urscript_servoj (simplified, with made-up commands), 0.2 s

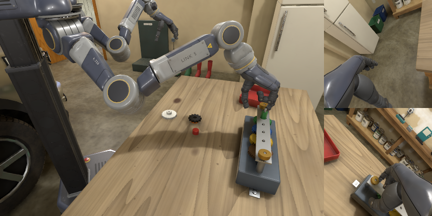R joints 58 68 -49 65 36 -77 20, 593 -529 113, 1 -1 -100, 86 -52 2, 29, tips 15 17 124, 13 79 125, 7 44 74, -10 41 66, -22 39 60. L joints -47 69 51 99 -49 -98 -28, 542 133 186, 0 0 -100, -100 0 0, 96, tips 15 12 123, 21 -106 124, 4 -106 125, -13 -107 122, -28 -104 102. Torso joints 535. Base. Camera 175 -912 429, 25 81 -53, 95 -32 -5
right: servoj([1.0112, 1.1839, -0.8578, 1.1401, 0.6317, -1.3499, 0.3521])
right: rq_move(177)
right: set_thumb([0.015, 0.017, 0.124])
right: set_index([0.013, 0.079, 0.125])
right: set_middle([0.007, 0.044, 0.074])
right: set_ring([-0.010, 0.041, 0.066])
right: set_little([-0.022, 0.039, 0.060])
left: servoj([-0.8196, 1.2081, 0.8853, 1.7271, -0.8511, -1.7144, -0.4909])
left: rq_move(0)
left: set_thumb([0.015, 0.012, 0.123])
left: set_index([0.021, -0.106, 0.124])
left: set_middle([0.004, -0.106, 0.125])
left: set_ring([-0.013, -0.107, 0.122])
left: set_little([-0.028, -0.104, 0.102])
set_torso([0.535])
set_base([0.000, 0.000, 0.0000])

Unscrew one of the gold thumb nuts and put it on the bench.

right: servoj([0.9961, 1.1849, -0.8609, 1.1449, 0.6277, -1.3525, 0.3675])
right: rq_move(180)
right: set_thumb([0.014, 0.018, 0.124])
right: set_index([0.015, 0.075, 0.125])
right: set_middle([0.007, 0.043, 0.073])
right: set_little([-0.021, 0.039, 0.060])
left: servoj([-0.8179, 1.2086, 0.8867, 1.7288, -0.8495, -1.7155, -0.4937])
set_base([0.000, 0.000, -0.0003])
